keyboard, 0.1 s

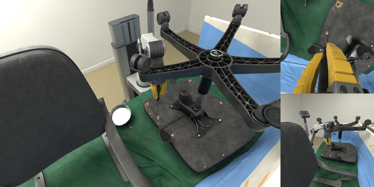R 42 537 473, 2 99 -13, 39 11 91, 16. Camera 1549, -6 74 67, 100 9 0

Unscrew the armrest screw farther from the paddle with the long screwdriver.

> d1 f3 s1 x12
